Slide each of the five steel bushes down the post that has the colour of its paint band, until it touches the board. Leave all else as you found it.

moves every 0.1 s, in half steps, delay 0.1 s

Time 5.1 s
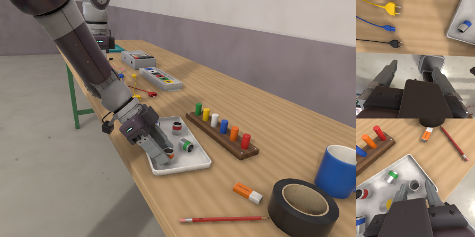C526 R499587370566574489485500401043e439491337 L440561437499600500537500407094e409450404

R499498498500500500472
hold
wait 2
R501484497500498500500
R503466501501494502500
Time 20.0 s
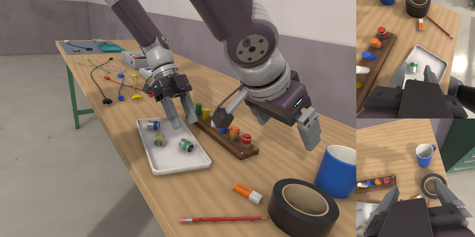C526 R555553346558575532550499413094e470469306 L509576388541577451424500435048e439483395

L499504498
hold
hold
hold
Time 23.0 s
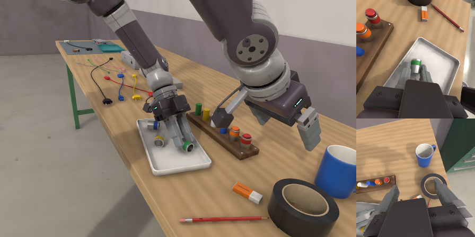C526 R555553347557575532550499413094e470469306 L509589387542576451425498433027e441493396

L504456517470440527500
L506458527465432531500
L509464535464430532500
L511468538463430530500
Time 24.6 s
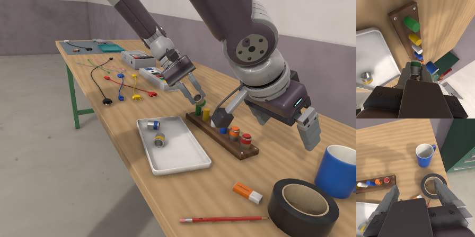C526 R555553347558575532550499413094e470469306 L520568420565570470576440525027e437484407

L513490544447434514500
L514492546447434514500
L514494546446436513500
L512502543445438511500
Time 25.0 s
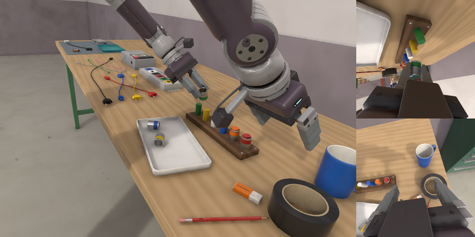C526 R555553347558575532550499413094e470469306 L523567429569567475560464571027e436487410

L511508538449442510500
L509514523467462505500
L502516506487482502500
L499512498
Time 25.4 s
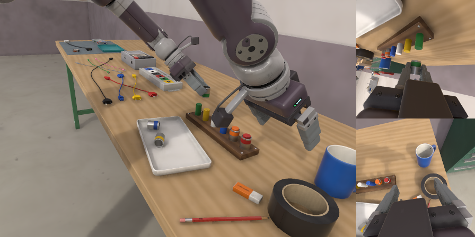C526 R555553347558575532550499413094e470469306 L526569437573565480529497596027e436493413

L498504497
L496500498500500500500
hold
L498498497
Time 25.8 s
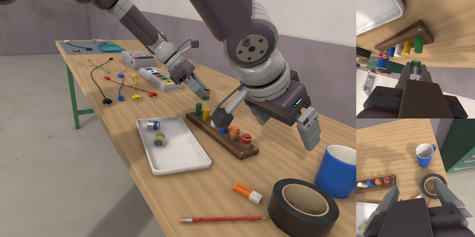C526 R555553347557575532550499413094e470469306 L526571437574565481526499597027e436495413

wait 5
L498496497
hold
hold
hold
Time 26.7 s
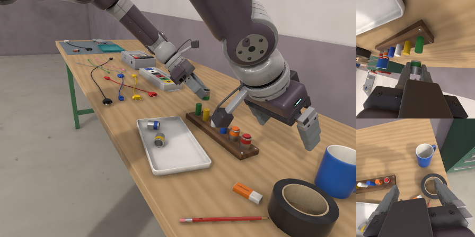C526 R555553347557575532550499413094e470469306 L526571437574565481526499597027e436494413

L486500500
L476506504498500501500
L475512505
L481516503
L488518501
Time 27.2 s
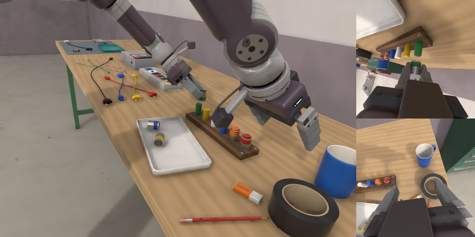C526 R555553347558575532550499413094e470469306 L522573438573565480526500597027e435494414

L494520499
L498524497
L498528497
L498534497
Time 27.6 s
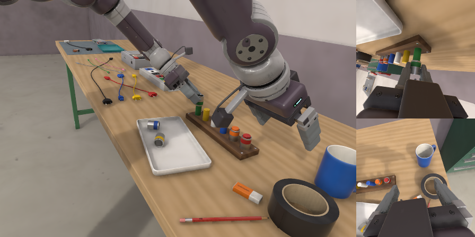C526 R555553347557575532550499413094e470469306 L521578438573565480526500597027e435499415

L499532498
L498526497
L496514498
L497504499
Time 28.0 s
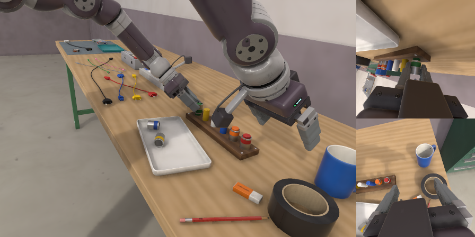C526 R555553347557575532550499413094e470469306 L521585438573565480526500597027e436504415

hold
L498498497
hold
L498498497500500500510
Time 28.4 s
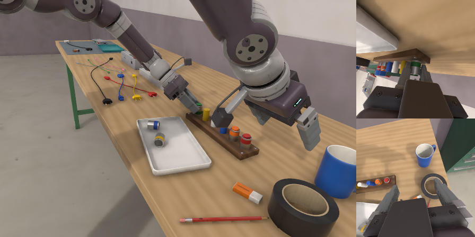C526 R555553347558575532550499413094e470469306 L521586438573565480526500597027e436505415

L499496498500500500507
hold
hold
L496496498
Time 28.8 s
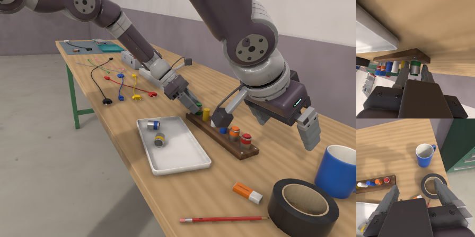C526 R555553347558575532550499413094e470469306 L521586438573565480526500597034e436505415

L496484498
L495466496
L490446492
L478436486501498502514
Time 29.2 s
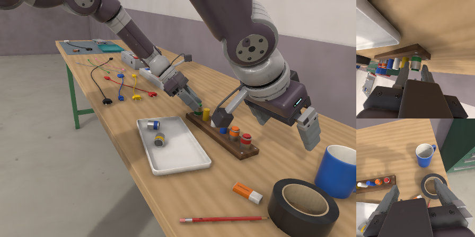C526 R555553347557575532550499413094e470469306 L521581438573565480526500597034e435501415

L452446472499494503500
L426466456501490504500
L412484449502490506500
Re503506501 L408494446500492507500e477430480
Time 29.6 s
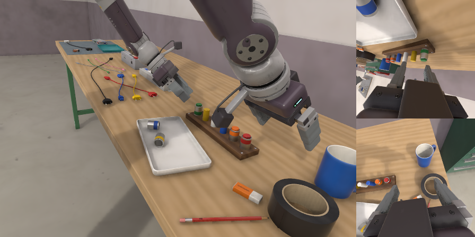C526 R555553347557575532550499413094e470469306 L507571430573567486519499598048e430478411

L408500446499492506500
L411504447499490506500
L417510450501490504500
L428514455501492504500
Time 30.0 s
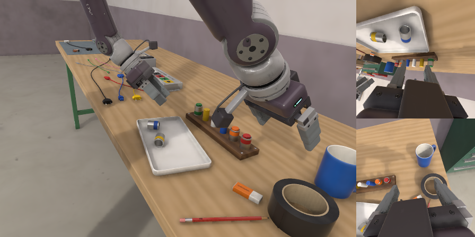C526 R555553347557575532550499413094e470469306 L489572420572569492512500599048e425468406

L444518463501494504500
L459522472501496504500
L480522482499498503500
L496520493
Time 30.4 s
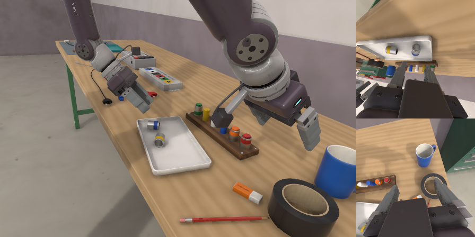C526 R555553346557575532550499413094e470469306 L481576414571571495508499600048e424469405

L501514497
L502506499
hold
hold
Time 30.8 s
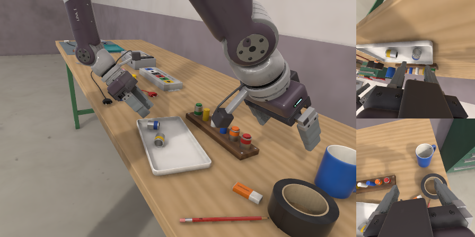C526 R555553347558575532550499413094e470469306 L481579414570571494508500600048e425470405

hold
L505512497
L512526497500498500500
L515538497
L514542495
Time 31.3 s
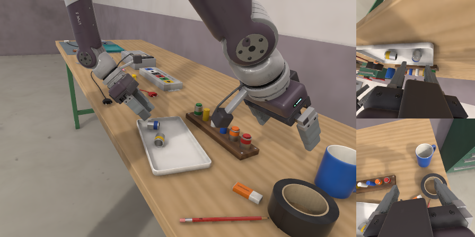C526 R555553346558575532550499413094e470469306 L483583414570571495508500600048e427475405

L511536498
L506522498
L502508499
hold
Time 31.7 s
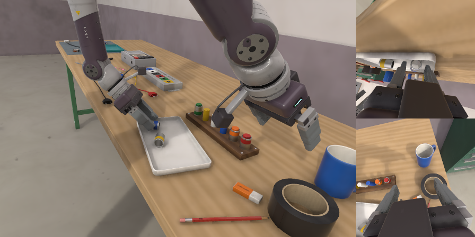C526 R555553347558575532550499413094e470469306 L485590413570571495508500600048e430481406

hold
L499498498500500500460
L499498498500500500460
L499498498500500500460
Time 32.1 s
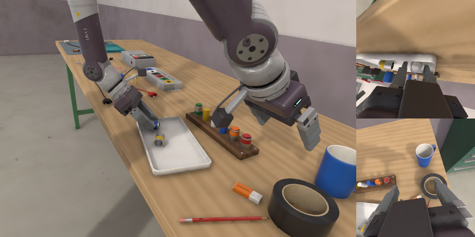C526 R555553346558575532550499413094e470469306 L485590413570571495507500600029e430481406

L499498498500500500490
L499498498500500500490
L499498498500500500490
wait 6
L500498500
hold
hold
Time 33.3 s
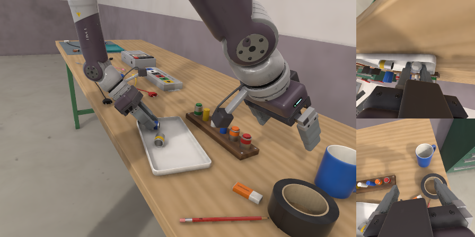C526 R555553346558575532550499413094e470469306 L485590413570571495507500600027e430481406

hold
L500482500509506499500
L502464499519514499500
L517450496539530500500
L532446493560544500500
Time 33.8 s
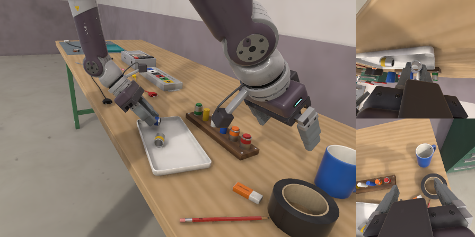C526 R555553347558575532550499413094e470469306 L487584413570571497519485597027e429476403

L546450493570552500500
L555458492571554505500
L560464493571554508500
L563468493571554508500
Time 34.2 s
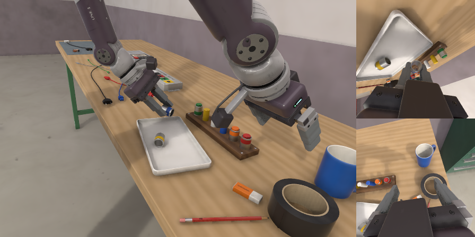C526 R555553346557575532550499413094e470469306 L497576412569572506549447569027e429471395

L562472492572556509500
L562474492568554512500
Re503500501 L553480493558546511500e504526471
L544486494547536512500
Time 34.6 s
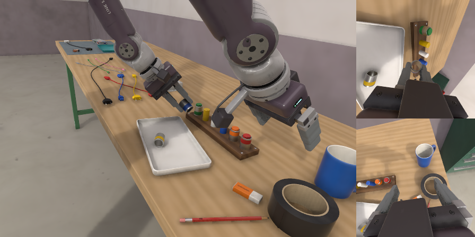C526 R555553346557575532549499413094e470469306 L512570411567572516572431506027e432474386

L538488496541532511500
L542486494547536512500
L552486494559546516500e498570475
L563484493567552520500
